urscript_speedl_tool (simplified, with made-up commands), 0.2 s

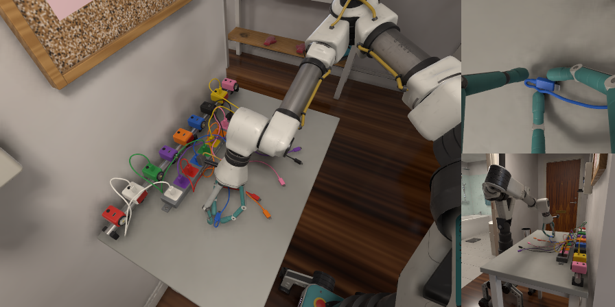R -68 665 296, -30 90 -32, 62 44 65, 26, tips 0 -20 199, 16 10 198, -16 10 198. Base. Camera 681, -3 79 62, 100 4 0

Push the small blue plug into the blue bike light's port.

speedl(in_tool([0.001, -0.012, -0.024, 0.00, 0.00, 0.00]), a=5)
rq_move(208)
set_thumb([0.000, 0.000, 0.000])
set_index([0.006, 0.003, 0.005])
set_middle([-0.006, 0.002, 0.004])
set_base([0.000, 0.000, 0.00])
